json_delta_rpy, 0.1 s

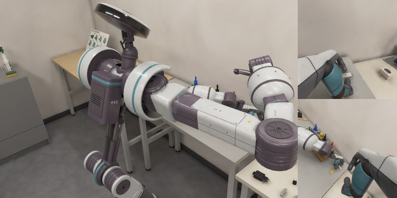R 534 -402 324, 0 -1 -100, 97 25 0, 15, tips 25 33 133, 26 83 135, 9 54 93. L 741 -360 19, -14 -63 -77, -97 23 -1, 15, tips 24 -33 133, 26 -82 135, 9 -55 92. Base. Camera -563 -899 1008, 56 67 -50, 73 -68 -9

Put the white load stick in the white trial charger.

{"right": {"grip": 0.13}, "left": {"position": {"x": 3.0, "y": -1.0, "z": -1.5}, "rotation": {"roll": 0.0, "pitch": 0.0, "yaw": -0.3}, "grip": 0.13}}
